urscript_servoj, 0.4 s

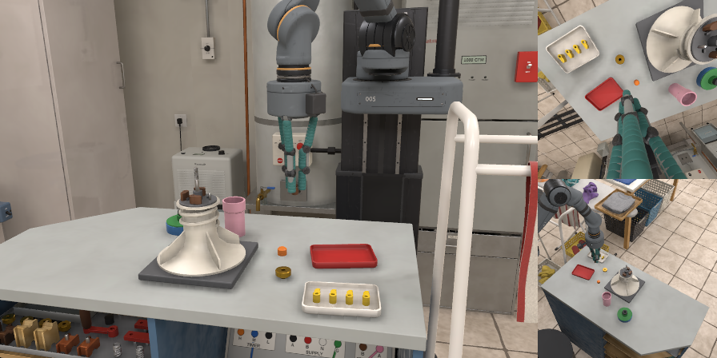R joints -3 31 35 116 -9 33 -57, 512 -154 170, 0 0 -100, 35 -94 0, 14. Torso joints 883. Camera 1385 13 436, -93 -23 -28, -24 97 -2
servoj([-0.0481, 0.5438, 0.6164, 2.0294, -0.1563, 0.5737, -0.9875])
rq_move(228)
set_torso([0.883])

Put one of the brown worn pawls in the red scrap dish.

servoj([-0.1531, 0.5784, 0.8288, 2.1180, -0.0448, 0.2254, -0.8801])
rq_move(237)
